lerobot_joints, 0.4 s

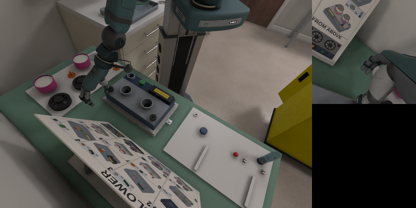R joints 65 49 107 -13 0, 314 -513 80, 0 0 -100, 42 -91 0, 58, tips 0 11 122, 23 84 126, 6 84 125. Torso joints 738. Base. Camera 717 -420 563, -54 20 -81, 26 96 6
{"j1.pos": 65.2, "j2.pos": 48.8, "j3.pos": 107.1, "j4.pos": -12.9, "j5.pos": -0.3, "grip.pos": 60, "thumb_x.pos": 0.2, "thumb_y.pos": 11.3, "thumb_z.pos": 122.5, "index_x.pos": 23.5, "index_y.pos": 84.1, "index_z.pos": 125.7, "middle_x.pos": 5.9, "middle_y.pos": 84.2, "middle_z.pos": 125.3, "t1.pos": 738.2, "forward.pos": 0.0, "left.pos": 0.0, "turn_left.pos": 0.0}

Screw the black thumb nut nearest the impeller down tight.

{"j1.pos": 64.6, "j2.pos": 48.8, "j3.pos": 107.2, "j4.pos": -13.1, "j5.pos": -0.8, "grip.pos": 62, "thumb_x.pos": 13.1, "thumb_y.pos": 9.3, "thumb_z.pos": 124.5, "index_x.pos": 23.5, "index_y.pos": 84.1, "index_z.pos": 125.7, "middle_x.pos": 5.9, "middle_y.pos": 83.8, "middle_z.pos": 125.2, "t1.pos": 738.2, "forward.pos": -0.2, "left.pos": 0.0, "turn_left.pos": 0.0}
